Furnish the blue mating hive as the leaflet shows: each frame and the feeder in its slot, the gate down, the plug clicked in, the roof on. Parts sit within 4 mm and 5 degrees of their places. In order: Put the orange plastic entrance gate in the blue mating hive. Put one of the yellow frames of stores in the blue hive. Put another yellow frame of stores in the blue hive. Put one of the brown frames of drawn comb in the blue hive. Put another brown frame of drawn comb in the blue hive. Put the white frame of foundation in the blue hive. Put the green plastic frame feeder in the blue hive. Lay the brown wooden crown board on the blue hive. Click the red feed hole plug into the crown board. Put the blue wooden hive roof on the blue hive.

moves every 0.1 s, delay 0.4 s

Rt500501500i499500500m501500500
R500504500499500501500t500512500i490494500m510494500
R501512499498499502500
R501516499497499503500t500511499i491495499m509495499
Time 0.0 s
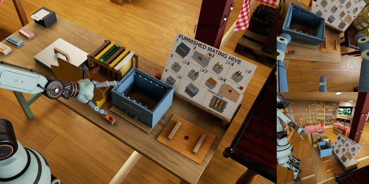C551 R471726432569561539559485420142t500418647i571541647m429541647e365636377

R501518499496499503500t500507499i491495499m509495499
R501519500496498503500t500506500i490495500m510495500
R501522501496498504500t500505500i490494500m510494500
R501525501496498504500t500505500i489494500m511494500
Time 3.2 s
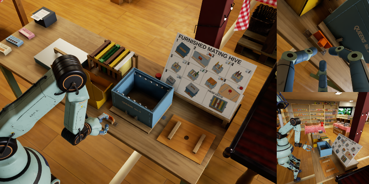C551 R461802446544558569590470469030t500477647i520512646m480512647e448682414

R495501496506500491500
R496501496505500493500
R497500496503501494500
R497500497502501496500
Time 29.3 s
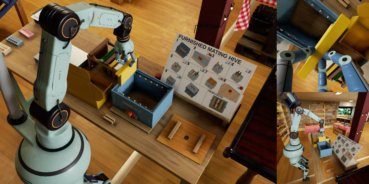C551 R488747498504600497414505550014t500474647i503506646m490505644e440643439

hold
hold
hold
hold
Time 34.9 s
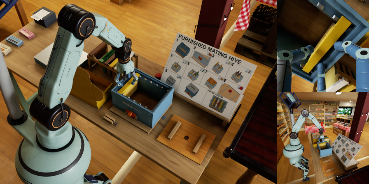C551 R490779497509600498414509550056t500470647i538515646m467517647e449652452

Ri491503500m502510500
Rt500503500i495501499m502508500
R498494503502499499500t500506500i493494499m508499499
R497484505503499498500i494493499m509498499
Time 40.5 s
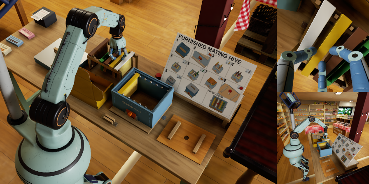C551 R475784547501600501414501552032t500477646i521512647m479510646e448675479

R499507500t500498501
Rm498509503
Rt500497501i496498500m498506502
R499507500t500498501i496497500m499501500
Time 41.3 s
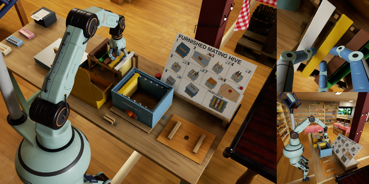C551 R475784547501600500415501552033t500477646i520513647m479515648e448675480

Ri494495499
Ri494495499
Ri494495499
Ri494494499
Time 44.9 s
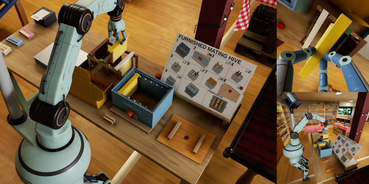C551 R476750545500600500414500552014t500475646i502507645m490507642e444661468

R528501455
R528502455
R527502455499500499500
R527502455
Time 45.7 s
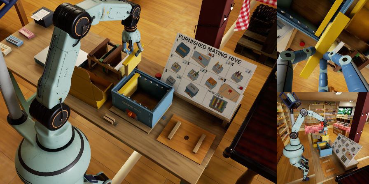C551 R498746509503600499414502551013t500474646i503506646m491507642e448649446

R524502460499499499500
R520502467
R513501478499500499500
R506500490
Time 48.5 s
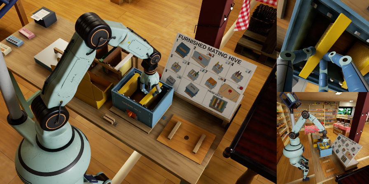C551 R519779478502600497418504557013t500475646i502507645m491507642e465657446

hold
R501500500502497498500
R501501499503494497500
R500502498502495498500t500520491i487482486
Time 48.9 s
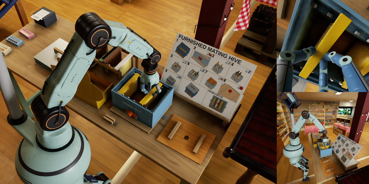C551 R519779478502600497418504557013t500475646i502507645m491507642e465657446

R499503498
R499503499500500501500
R500503500499500501500
R500505501498500501500
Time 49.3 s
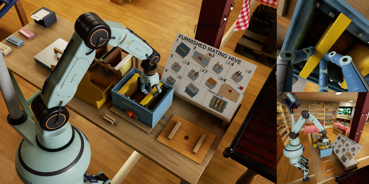C551 R519780477505600499415505552013t500475646i502507645m491507642e464657445

R500506501498500501500
R500504500
R500501500
hold
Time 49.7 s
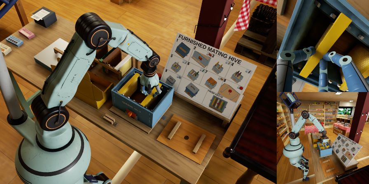C551 R519782477504600499415504552013t500475646i502507645m491507642e466658446

Ri488482487
hold
hold
hold
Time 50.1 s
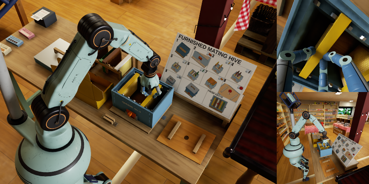C551 R519784477503600497415504552013t500475646i502507645m491507642e467659447

hold
hold
R500500500t500511496i492491494m506496497
Rt500501500i499499500m501500500
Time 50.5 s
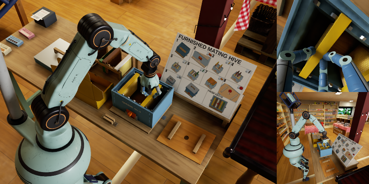C551 R519784477503600497415504552013t500475646i502507645m491507642e467659447

Rt500498500i502501500m498501500
R500499500t500496500i503501500m497502500
Rt500492499i512505499m492504501
Rt500492500i523509500m490505503
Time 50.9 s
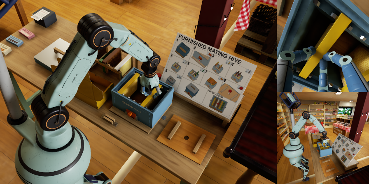C551 R519784477503600497415504552014t500474646i502507645m491507642e467659447

Rt500497500i524508500m489504503
Rt500504500i514504501m492503503
Rt500506500i505500501m495502502
Ri499499501m497501501
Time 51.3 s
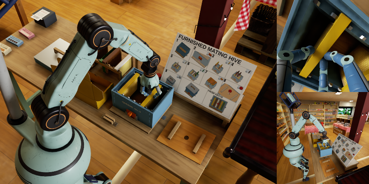C551 R519783477503600497415504552026t500468646i508510645m486510643e466659447

Rm498501501
Ri499499500
hold
hold
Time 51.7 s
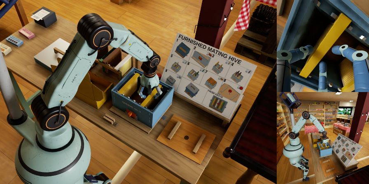C551 R519783477503600497415504552042t500470646i526516646m477514646e466659447

R500488501i499499500m501499500
R499475504501500499500t500504499i494496498m506496498
R495466512504500496500t500504500i496498500m503498500
R492461521507500493500t500503499i495497498m505497498
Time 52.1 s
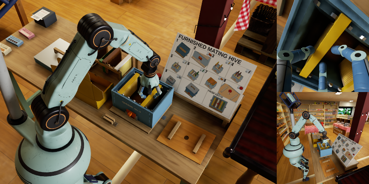C551 R519783477503600497415504552042t500471646i525515647m475515647e466659447

R488462529509499490500t500508498i490494496m510494496
R485465535512499488500t500501500i498499500m502499500
R483468537514499488500t500505499i494496498m506496498
R481471538515499489500t500497502i506503503m494503503
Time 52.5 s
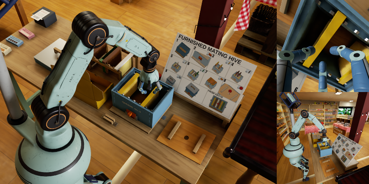C551 R518772481508600502415506552034t500475646i521512646m479512646e458652443

R478475539515498491500i505503502m495503502
R476478541515498493500
R474481543514498495500
R472485543513498498500
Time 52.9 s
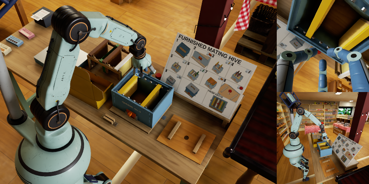C551 R511757497525595520416511552022t500479645i516509644m484509644e444644438

R469490543510498501500
R468494542507498503500
R467497542505497504500
R465501541504497505500
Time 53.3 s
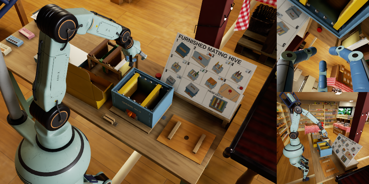C551 R501747515533586540415508552032t500476647i521512646m479512646e437642436

R464505540501498506500
R463509539497498507500
R463514538493498509500
R463518535490499509500
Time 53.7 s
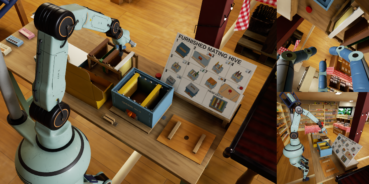C551 R486744534528582549413500550033t500476647i521512646m479512646e436643442

R463522532487499509500
R465525529485499509500
R467529526484499508500
R470532523483499506500
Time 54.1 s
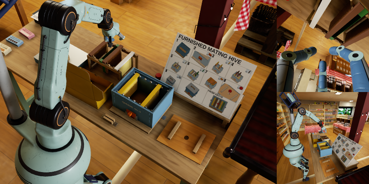C551 R469749551517588543413493549033t500476647i521512646m479512646e436650456

R474537519483500505500
R477542516485500505500
R486539510490500503500
R493533504494500501500
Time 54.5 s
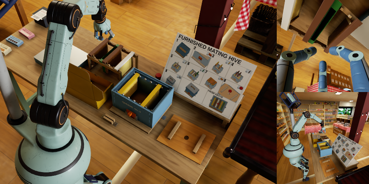C551 R454761562506598521413495549033t500476647i521512646m479512646e435665475

R498526501
R500520500
R501520498
R502519498498500500500i501503503m499503503
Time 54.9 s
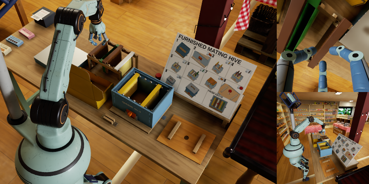C551 R445778567501600501413500550033t500476647i521512646m479512646e434682489

Ri501503504
Ri502504505m499504504
R501517498
R501512499i502504506m499505505
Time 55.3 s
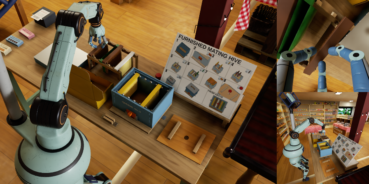C551 R445780568500600502413499550031t500476647i520510643m479510644e434683489

R502505499i503505506
R501499500m499506504
R500496501i504505503m499505503
R500496501i505504502
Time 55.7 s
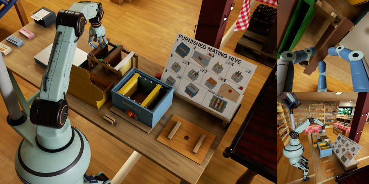C551 R445780568500600501413499550031t500476647i520511645m479510645e434682489

Ri502501500m500499499
Ri499498498m501497498
Ri498497497m501497497
Rm500498498
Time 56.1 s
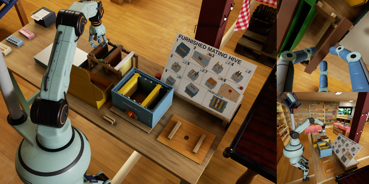C551 R445778568500600500413500550036t500476647i522515650m478516649e434682489

hold
hold
hold
hold
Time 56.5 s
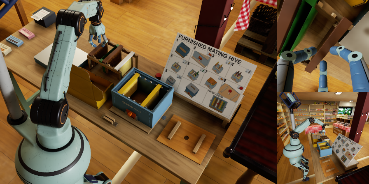C551 R445778568500600500413501550033t500476647i521513647m479513647e434682489

hold
hold
hold
hold
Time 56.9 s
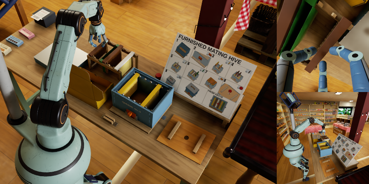C551 R445778568501600500413501550033t500476647i521513647m479512646e434682489

R496500501t500492500i507503500m493504500
R493500503500501500500
Rm494503500
hold
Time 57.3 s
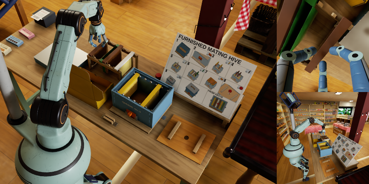C551 R445778568501600500413501550033t500476647i521513647m479512646e434682489

hold
hold
hold
hold
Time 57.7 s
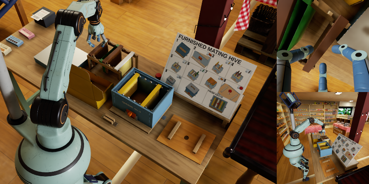C551 R443778568501600500414501551048t500468647i528515647m472516646e433682489

hold
R500504500
R499508500
R499510500
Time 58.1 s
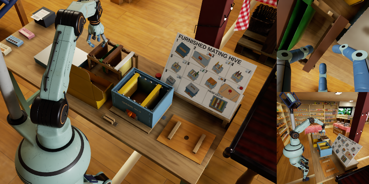C551 R443778568501600500414501551048t500468647i528516647m472516646e433682489

R500509500
R500507500
R500505500
R500503500
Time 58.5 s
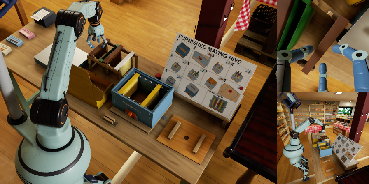C551 R443781568500600500414501551048t500468647i528516647m472516646e433684490

hold
hold
Rt500505500i495498500m504498500
hold
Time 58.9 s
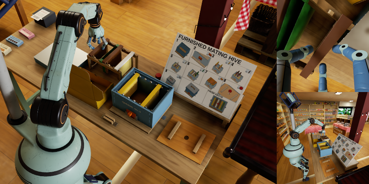C551 R443783569501600500414501551048t500468647i528516647m472516646e433685491

Rt500505500i495498500m504498500
Rt500505500i495497500m504498500
Rt500505500i495497500m504498500
Rt500505500i495497500m504498500
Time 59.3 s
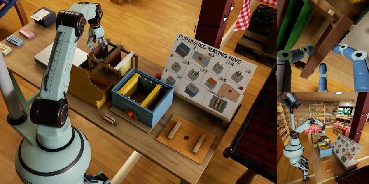C551 R443783568501600500414501551042t500471647i525514647m474515646e433685491

Rt500500499i495497500m504498500
Rt500499499i495496499m504497500
Ri494495499m504497500
Ri494495499m504497500
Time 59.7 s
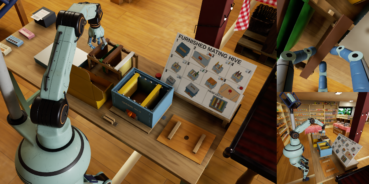C551 R443783568501600500414501551033t500476647i520513647m479513646e433685491

Rt500500501m504498500
Ri495496499m504498500
Ri495496499m505497500
Rt500501499i495496499
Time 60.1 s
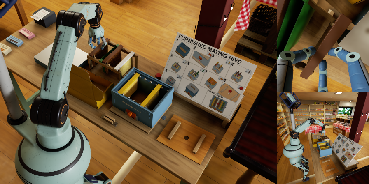C551 R443783568501600500414501551027t500474646i515510647m483510647e433685491

Ri495496500m501499500
Rt500507498i496497498m504497498
Rt500514495i490493493m511493493
Rt500519493i483489487m518489488
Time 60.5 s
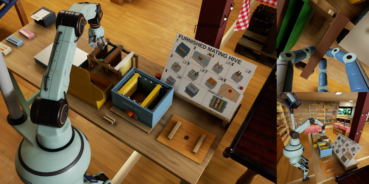C551 R443783568500600500414501551022t500472648i511507647m487508647e433685491

Rt500520492i483488487m518488488
Ri486488490m513489491
Ri487488490m512489491
hold
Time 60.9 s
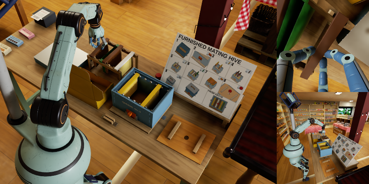C551 R443783568501600500414501551014t500474647i506507645m493507644e433685491

hold
R500490500
R500477500
R500463500i486488489m514489490
R500454500
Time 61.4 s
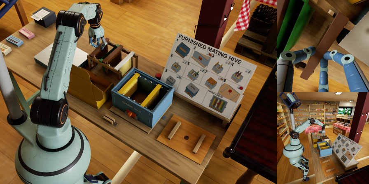C551 R443783568500600500414501551013t500474647i505507644m493507644e433685491

R500449500
R501448499
R504458495
R508469489
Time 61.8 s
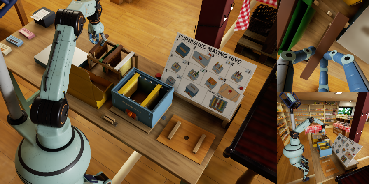C551 R443771568501600500414500551013t500474647i505507644m494507644e432678487

R516481477
R524490466
R529496458
R530499455499500499500
